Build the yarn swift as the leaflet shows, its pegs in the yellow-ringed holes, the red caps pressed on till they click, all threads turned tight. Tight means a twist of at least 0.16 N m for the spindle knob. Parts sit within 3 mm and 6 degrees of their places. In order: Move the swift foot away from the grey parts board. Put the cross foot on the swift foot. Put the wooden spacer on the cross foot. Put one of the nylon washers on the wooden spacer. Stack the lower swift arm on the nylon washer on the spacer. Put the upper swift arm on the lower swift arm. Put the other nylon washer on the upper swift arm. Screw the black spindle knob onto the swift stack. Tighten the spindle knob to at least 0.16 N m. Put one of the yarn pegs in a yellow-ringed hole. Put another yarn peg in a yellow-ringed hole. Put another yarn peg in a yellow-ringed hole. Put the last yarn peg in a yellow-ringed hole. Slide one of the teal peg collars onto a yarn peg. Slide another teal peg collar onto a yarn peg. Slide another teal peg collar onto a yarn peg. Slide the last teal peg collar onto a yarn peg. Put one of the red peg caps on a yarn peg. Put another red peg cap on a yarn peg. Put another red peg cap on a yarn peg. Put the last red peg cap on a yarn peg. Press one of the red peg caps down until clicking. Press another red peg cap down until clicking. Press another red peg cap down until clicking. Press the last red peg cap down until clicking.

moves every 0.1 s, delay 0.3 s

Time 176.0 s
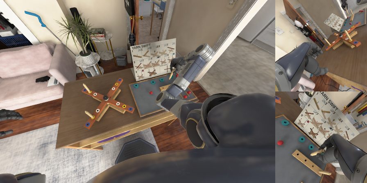C556 R563618375501600500453500588003t515533624i516557625m507545563r490542556l478542551e541615310 L361606278521591535452541422056t515489625i521418626m504418625r487417622l473416609e390595194 E481556

R443503495
R442502495
R443502495
R443502495
R443502495
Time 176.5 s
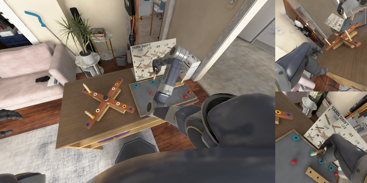C556 R531618373500600499453501588003t515533624i516557625m507545563r490542556l478542551e527620300 L361606278521591535452541422056t515489625i521418626m504418625r487417622l473416609e390595194 E481556

R443502495
R443502495
R443502495e478490497
R443501495
R444501495
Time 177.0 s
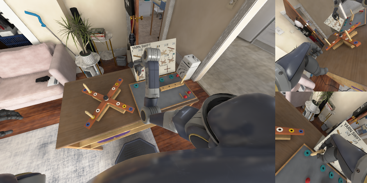C556 R498619371500600499452501588003t515533624i516557625m507545563r490542556l478542551e519621293 L361606278521591535452541422056t515489625i521418626m504418625r487417622l473416609e390595194 E481556

R449501496
R455501496
R466501496
R478501497
R490501499500500501500
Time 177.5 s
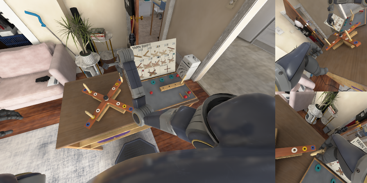C556 R468619369501600499452501588003t515533624i516557625m507545563r490542556l478542551e509616291 L361606278521591535452541422056t515489625i521418626m504418625r487417622l473416609e390595194 E481556

hold
hold
hold
hold
R501504500498500500500
